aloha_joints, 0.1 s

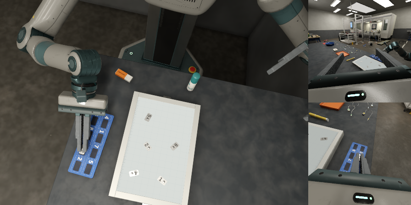R joints 43 30 -42 125 -156 95 45, 663 -144 34, 72 12 -68, 17 -98 0, 5. L joints -3 49 48 141 -80 61 2, 452 344 293, 76 -64 -7, -63 -76 13, 128. Torso joints 629. Camera 793 37 826, -39 -1 -92, -24 97 9
[-0.059, 0.862, 0.830, 2.469, -1.404, 1.058, 0.034, 1.00, 0.748, 0.516, -0.739, 2.185, -2.731, 1.665, 0.780, 0.04, 0.629]

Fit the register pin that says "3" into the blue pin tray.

[-0.059, 0.862, 0.831, 2.469, -1.404, 1.058, 0.034, 1.00, 0.742, 0.517, -0.742, 2.182, -2.737, 1.657, 0.780, 0.00, 0.629]
